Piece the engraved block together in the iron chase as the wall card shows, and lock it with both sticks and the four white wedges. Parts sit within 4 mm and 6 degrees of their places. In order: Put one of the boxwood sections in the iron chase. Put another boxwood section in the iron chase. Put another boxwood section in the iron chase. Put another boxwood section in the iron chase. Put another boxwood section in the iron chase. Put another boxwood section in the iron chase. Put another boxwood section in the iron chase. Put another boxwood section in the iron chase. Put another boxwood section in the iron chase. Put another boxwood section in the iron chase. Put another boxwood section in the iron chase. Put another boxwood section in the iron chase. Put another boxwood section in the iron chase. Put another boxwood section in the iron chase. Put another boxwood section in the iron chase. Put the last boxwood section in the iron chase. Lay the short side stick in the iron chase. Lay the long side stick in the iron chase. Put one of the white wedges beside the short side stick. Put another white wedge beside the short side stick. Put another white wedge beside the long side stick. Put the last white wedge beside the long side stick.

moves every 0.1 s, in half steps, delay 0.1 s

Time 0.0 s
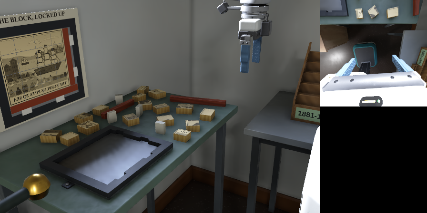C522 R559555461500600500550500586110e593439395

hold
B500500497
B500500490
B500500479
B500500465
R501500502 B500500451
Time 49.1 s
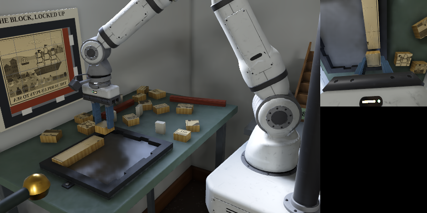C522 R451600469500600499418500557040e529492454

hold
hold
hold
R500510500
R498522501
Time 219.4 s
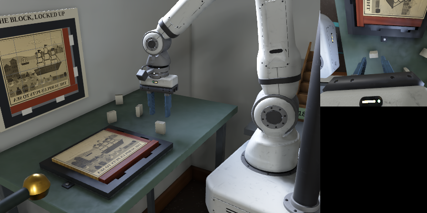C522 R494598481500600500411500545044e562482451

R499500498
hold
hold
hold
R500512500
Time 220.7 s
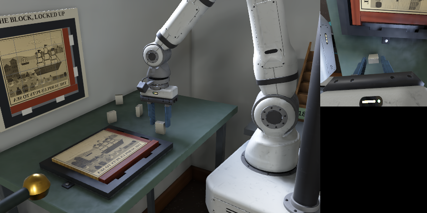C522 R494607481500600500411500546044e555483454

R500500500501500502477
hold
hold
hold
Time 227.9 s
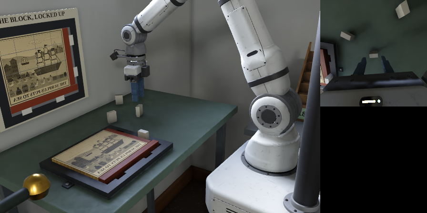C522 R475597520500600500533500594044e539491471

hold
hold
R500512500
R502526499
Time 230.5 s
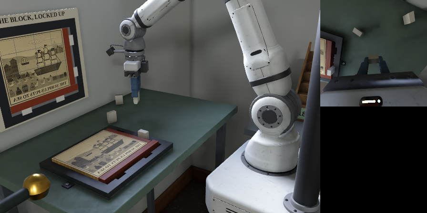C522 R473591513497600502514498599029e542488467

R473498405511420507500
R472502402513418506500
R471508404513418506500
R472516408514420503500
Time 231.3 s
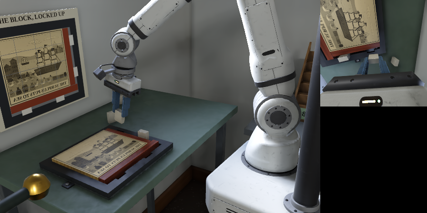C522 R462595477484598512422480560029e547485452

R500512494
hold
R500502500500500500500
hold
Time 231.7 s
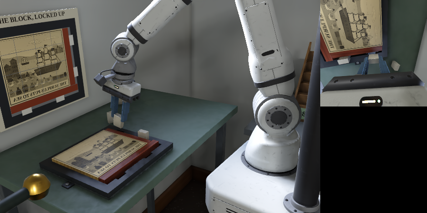C522 R462597475483598512420479556029e546485452

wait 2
R501508502498500501500
R501514502
R500516500
R499514498
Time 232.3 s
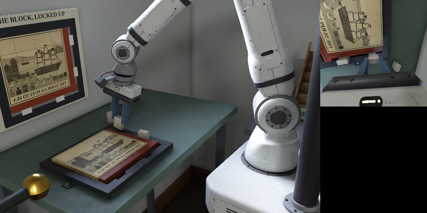C522 R462599476483598511420479556029e545485452

R501512497
R502508499
R502506499
R502506499499500498500
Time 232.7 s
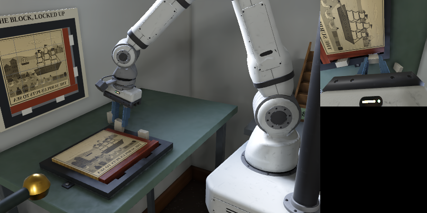C522 R462601475483598511420479556029e544486452

R498506501494500489500
R496508501487500481500
R495512504486500480500
R497512503487500481500
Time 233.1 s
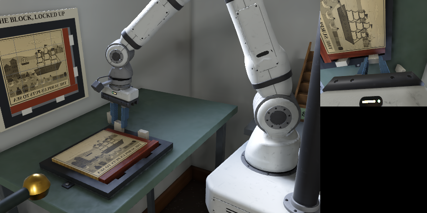C522 R461603476492600505418490557029e540487454

R498510501491500488500
R498508501495500493500
R500504500
hold
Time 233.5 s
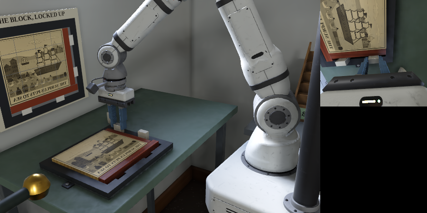C522 R461605476500600500418500557029e533490456

hold
R500500500500500500510
R500500500500500500509
hold
hold
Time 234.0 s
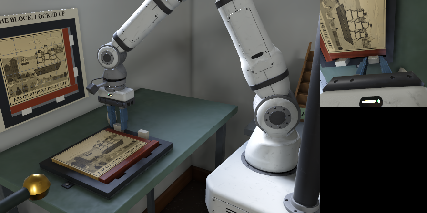C522 R461605476500600499418500557039e533490456

hold
hold
R500490500500500500506
R501478502
R500464511503496501500
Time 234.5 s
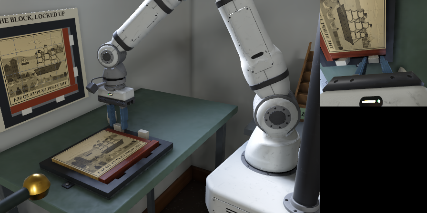C522 R461604476500600500418500557038e533490456

R497458527504492500500
R493462556509486501500
R491472584515478499500
R487486607519470499500
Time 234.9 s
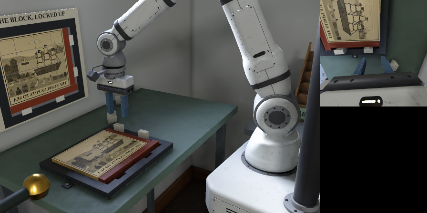C522 R460596485499600504414497550044e537489457

R486496623521466499500
R485500632523464498500
R485500632525462497500
R485500632524464495500
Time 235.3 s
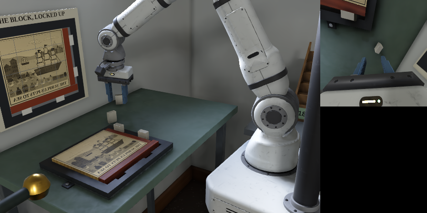C522 R457595511497598519404492526044e533491464

R485500632523464493500
R484504628525466493500
R485508619522468492500
R489508596519474493500
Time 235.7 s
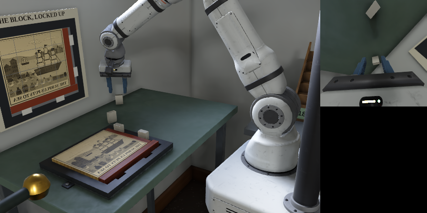C522 R454595539496594534400495499044e528496473

R492508571515482494500
R495506538509490497500
R497506516
R500504504503498501500
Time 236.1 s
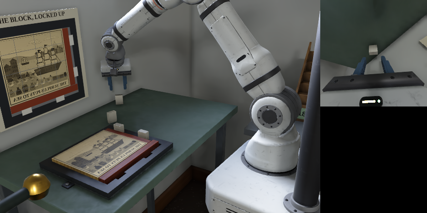C522 R453597552495591541401500488044e524501479

R500502500
hold
hold
hold
R500512500
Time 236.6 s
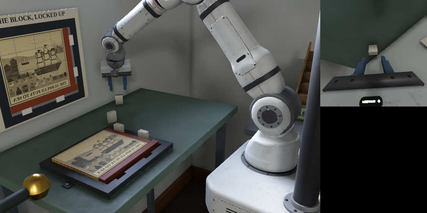C522 R453598552494590542401500487044e524501480

R500526500
R498532501
R498530501
R500526500
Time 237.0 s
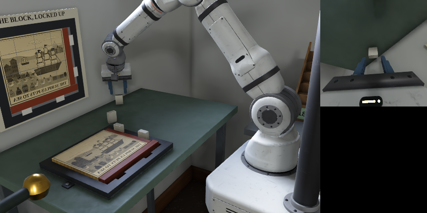C522 R453602552494590542401500487044e522502481

R500522500
R502512499
hold
hold
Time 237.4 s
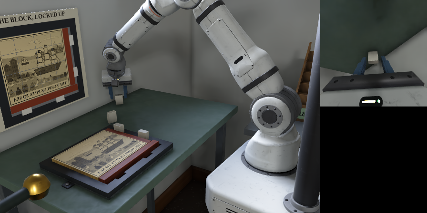C522 R452607552494590542401500487044e521504482

hold
R500500500500500500476
hold
hold
hold
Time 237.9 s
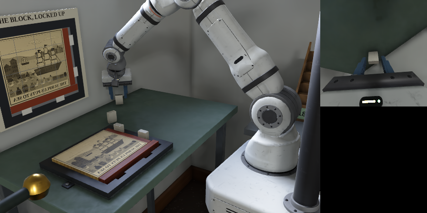C522 R453607552494590542401500487041e521504482

hold
hold
R500496500
R500478500
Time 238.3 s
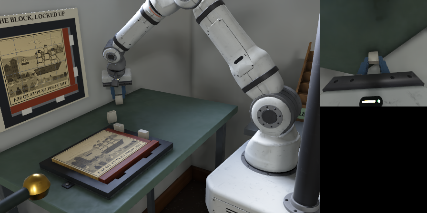C522 R453607552494590542401500487029e521504482

R500456500500502500500
R502432493498504501500
R506420481494510502500
R514426456489522506500
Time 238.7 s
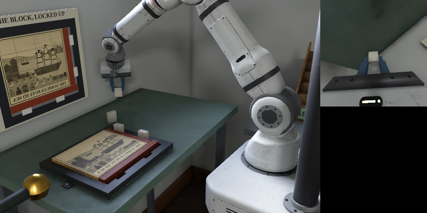C522 R453596551495591541401499489029e524501480

R521444430485538510500
R528470402478554510500
R535490382474566510500
R538500373471572509500
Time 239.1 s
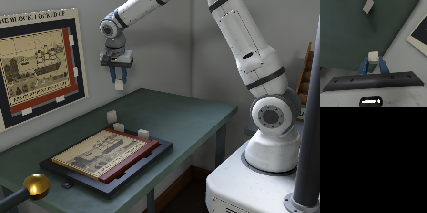C522 R457586534499595530403492522029e531495472

R538502368472574506500
R538502368475574501500
R538502368476576498500
R539502370476576494500
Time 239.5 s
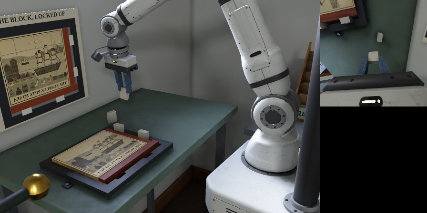C522 R465586506507599511429497570029e537490464

R539502370478576491500
R537502369480576486500
R538502368480576482500
R539504370482574479500
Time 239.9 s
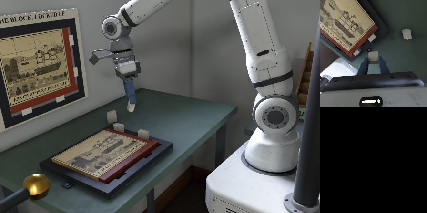C522 R473586478514599490477513597029e543486457

R537508371483574477500
R536518373485572471500
R535530382487566471500
R529536406490552474500
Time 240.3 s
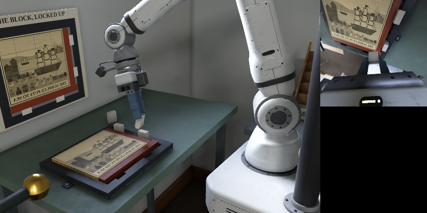C522 R481589451521593470532523592029e547485452

R519536431492536479500
R509532462496522489500
R504524483498510494500
R502512495
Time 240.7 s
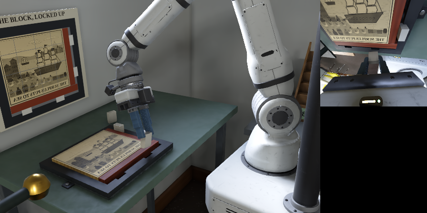C522 R485596439523589461555521581029e544486450

R500506500500500500500
hold
hold
hold
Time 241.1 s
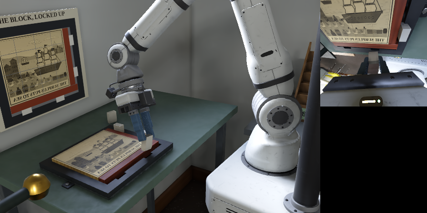C522 R485597438524589460556521580029e542486450

R501508502
R501514504
R501516502
R501514502
R500512500
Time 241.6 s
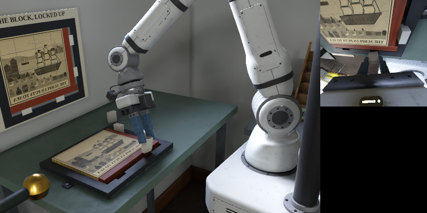C522 R485600439524589460556521580029e541487451

R500508500
R503506501
R503506503502500499500
R500508500511500494500
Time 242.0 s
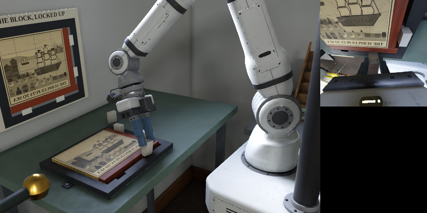C522 R485602439524589460556521580029e540487451

R497508497519500489500
R497510497522500485500
R497512497519500487500
R499512498512500491500
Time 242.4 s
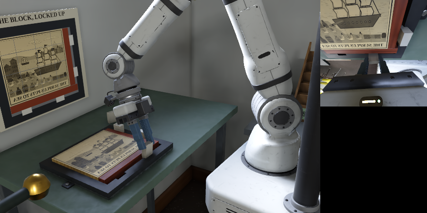C522 R484603438530591470557508582029e537488449

R499510498507500495500
R500504500
hold
hold
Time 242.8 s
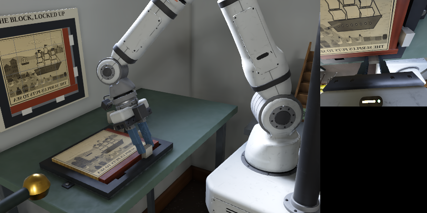C522 R484605438534591476557500582029e533489448

R500500500500500500510
R500500500500500500509
hold
hold
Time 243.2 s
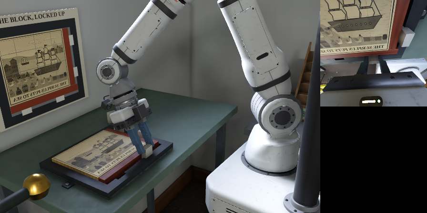C522 R484605438534591476557500582036e533489448

R500500500
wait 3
R500490500500500500506
R500480500
R498468505
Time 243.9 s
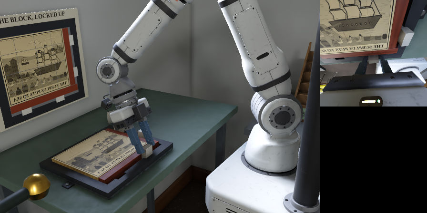C522 R484604438534591476557500582039e534489448

R494464513503502501500
R485468533506504504500
R473474555507506508500
R462486576510510509500
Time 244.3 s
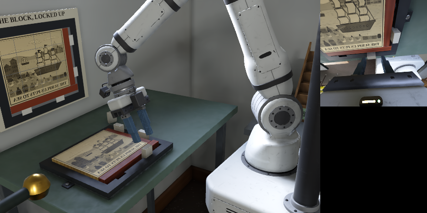C522 R482597443532592478559499581044e538488448

R455496591512510510500
R450500602515512511500
R449500604516512513500
R449500604514512516500
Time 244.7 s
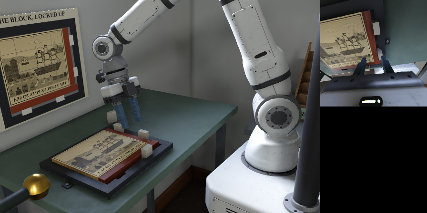C522 R472596463523596484566497575044e536489453

R449500604514512516500
R447500605514512514500
R447502603514512514500
R450504602512512515500
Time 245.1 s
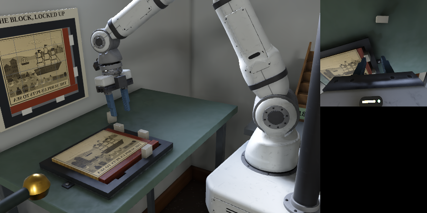C522 R461596486511599492572498569044e532491460

R454504594512512515500
R462506576511510513500
R472506555508506510500
R484504532504504505500
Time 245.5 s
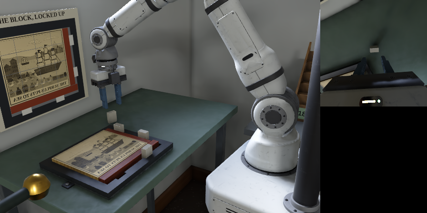C522 R453597504502600499578499563044e527495467

hold
R498502501
R500502500501500502500
hold
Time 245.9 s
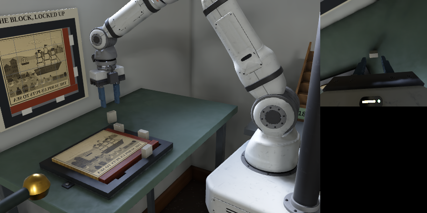C522 R451598507500600500579500562044e526496469

hold
hold
R500512500
R500524500
R500532500
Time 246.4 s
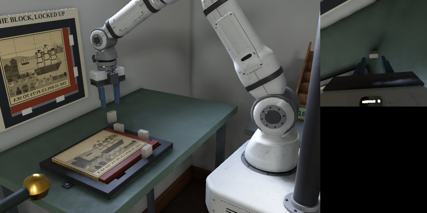C522 R451599507500600500579500562044e525497469

R500532500
R500528500
R500522500
R502512499
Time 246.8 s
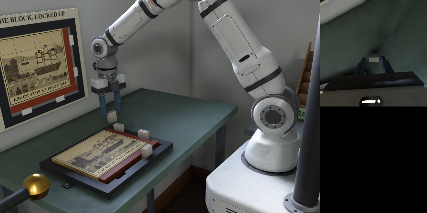C522 R451605507500600500579500562044e523498471

hold
hold
hold
R500498500500500500476
hold
